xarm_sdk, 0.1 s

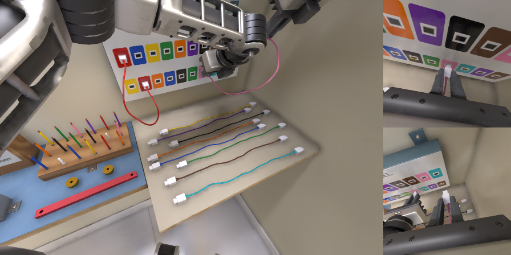R 616 -124 288, 54 30 -79, 49 -87 1, 15. L 604 33 170, 61 41 -68, 56 -83 0, 15. Base. Head 9 46. Camera 118 12 396, 69 11 -71, 15 -99 0
right.set_servo_cartesian([615.8, -123.9, 288.4, 179.6, -37.8, 29.4])
right.set_gripper_position(113)
left.set_servo_cartesian([603.9, 33.3, 169.5, -179.7, -47.4, 33.7])
left.set_gripper_position(114)
base.move(0.0, 0.0, 0.0)
head.move(8.8, 45.6)

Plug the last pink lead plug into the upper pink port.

right.set_servo_cartesian([617.6, -123.7, 286.7, 179.6, -37.8, 29.9])
right.set_gripper_position(0)
left.set_servo_cartesian([620.5, 44.1, 169.4, -180.1, -48.1, 34.0])
left.set_gripper_position(0)
base.move(-0.1, -0.1, 0.0)
head.move(8.6, 45.5)
